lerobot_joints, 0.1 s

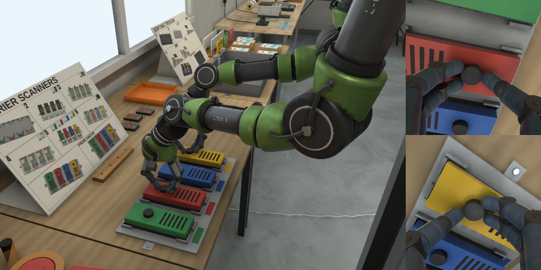R joints -7 0 79 27 -48 135, 496 -137 53, -2 -1 -100, -78 -63 2, 20, tips 0 -19 145, 12 17 147, -12 18 147. L joints -26 4 74 -27 -48 -134, 496 54 53, -3 0 -100, 99 11 -3, 20, tips 0 18 145, 12 -20 147, -12 -18 147. Torso joints 816. Base. Camera 173 670 623, 28 -81 -52, -95 -32 0
{"right_j1.pos": -6.6, "right_j2.pos": 0.0, "right_j3.pos": 78.5, "right_j4.pos": 27.0, "right_j5.pos": -47.8, "right_j6.pos": 135.1, "right_grip.pos": 16, "right_thumb_x.pos": 0.0, "right_thumb_y.pos": -19.2, "right_thumb_z.pos": 145.2, "right_index_x.pos": 11.5, "right_index_y.pos": 17.2, "right_index_z.pos": 146.5, "right_middle_x.pos": -11.5, "right_middle_y.pos": 18.2, "right_middle_z.pos": 147.1, "left_j1.pos": -26.5, "left_j2.pos": 4.1, "left_j3.pos": 74.0, "left_j4.pos": -27.3, "left_j5.pos": -47.9, "left_j6.pos": -134.1, "left_grip.pos": 16, "left_thumb_x.pos": 0.0, "left_thumb_y.pos": 17.8, "left_thumb_z.pos": 145.5, "left_index_x.pos": 11.5, "left_index_y.pos": -19.5, "left_index_z.pos": 146.6, "left_middle_x.pos": -11.5, "left_middle_y.pos": -18.3, "left_middle_z.pos": 146.6, "t1.pos": 816.3, "forward.pos": 0.0, "left.pos": 0.0, "turn_left.pos": 0.0}

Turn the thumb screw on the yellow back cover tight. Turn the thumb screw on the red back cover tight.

{"right_j1.pos": -6.0, "right_j2.pos": 0.6, "right_j3.pos": 78.5, "right_j4.pos": 29.9, "right_j5.pos": -50.9, "right_j6.pos": 129.0, "right_grip.pos": 27, "right_thumb_x.pos": 0.0, "right_thumb_y.pos": -27.8, "right_thumb_z.pos": 145.2, "right_index_x.pos": 11.5, "right_index_y.pos": 24.7, "right_index_z.pos": 146.6, "right_middle_x.pos": -11.5, "right_middle_y.pos": 24.7, "right_middle_z.pos": 147.1, "left_j1.pos": -27.0, "left_j2.pos": 4.6, "left_j3.pos": 73.9, "left_j4.pos": -29.9, "left_j5.pos": -50.8, "left_j6.pos": -128.5, "left_grip.pos": 28, "left_thumb_x.pos": 0.0, "left_thumb_y.pos": 28.0, "left_thumb_z.pos": 145.5, "left_index_x.pos": 11.5, "left_index_y.pos": -25.1, "left_index_z.pos": 146.6, "left_middle_x.pos": -11.5, "left_middle_y.pos": -24.7, "left_middle_z.pos": 146.6, "t1.pos": 816.2, "forward.pos": 0.0, "left.pos": 0.1, "turn_left.pos": 0.0}
